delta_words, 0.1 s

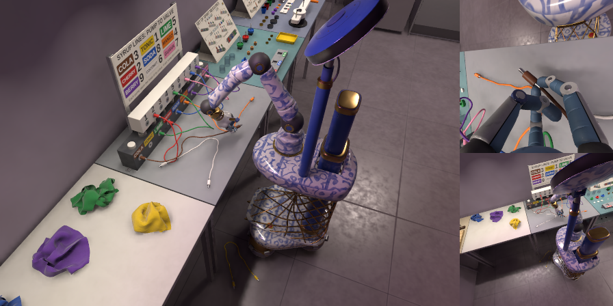R 8 1250 1319, 51 81 29, -66 58 -47, 18, tips 0 28 101, 10 5 146, -10 5 146. Base. Camera 2169, -1 74 67, 100 1 0

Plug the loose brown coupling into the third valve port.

R left 33 up 11 near 25 tipnear 2 ccw 21 tipright 2 close 15t500500500i491499496m508499496 B500500500
